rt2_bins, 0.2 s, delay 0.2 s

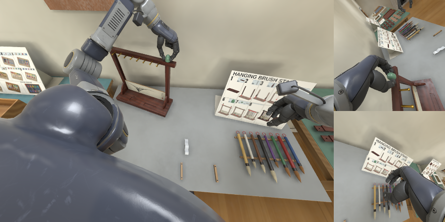R 443 -159 340, -1 0 -100, 100 0 -1, 28, tips 15 25 125, 24 68 126, 6 68 126, -10 40 66, -22 39 60. L 505 309 371, 0 0 -100, -48 87 0, 18, tips 16 -29 124, 24 -62 125, 6 -63 125, -10 -41 57, -22 -41 51. Base. Head 34 57. Camera 91 39 675, 45 30 -84, 55 -83 0

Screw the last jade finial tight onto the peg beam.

0 128 128 128 128 128 128 181 128 128 128 128 128 128 128 128 128 128 128 128 128 128 128 128 128 128 129 128 127 189 128 130 128 128 126 128 128 126 128 128 128 128 128 128 128 128 128 128 128 128
